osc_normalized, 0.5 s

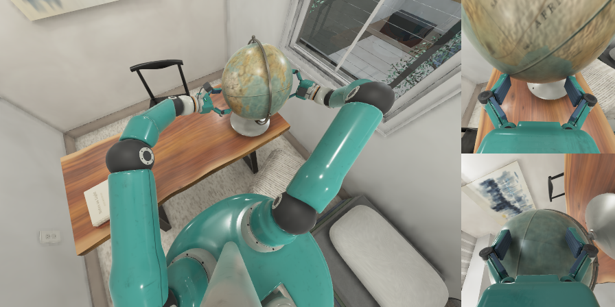R 517 -579 989, 93 34 -13, -23 25 -94, 96. L 567 -290 981, -3 -94 -34, -96 12 -25, 96. Camera 115 -34 1496, 37 -23 -90, -53 -85 0

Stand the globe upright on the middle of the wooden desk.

[-0.005, -0.001, 0.229, 0.000, 0.000, 0.000, -0.99, -0.004, 0.004, 0.230, 0.000, 0.000, 0.000, -1.00]
